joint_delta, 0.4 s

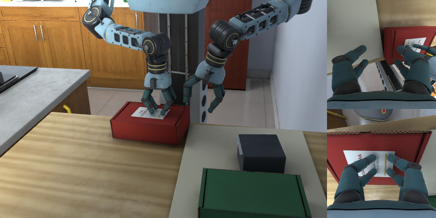R joints 50 -10 -81 67 48 -88 -23, 382 126 90, 1 0 -100, -13 99 0, 22, tips 19 -19 131, 19 20 131, -19 19 130, -19 -19 131. L joints 33 75 -53 113 85 -66 129, 398 279 151, 4 -31 -95, 13 -94 31, 64, tips 19 40 131, 19 -40 131, -19 -40 131, -19 40 131. Torso joints 866. Base. Camera 1336 633 616, -80 -41 -44, -44 90 -3

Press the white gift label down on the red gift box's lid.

R529507506539528462519499t500500500i500499500m500501501r500500500 L500502501503500500501501t500500500i500500500m500500500r500500500 B500500500
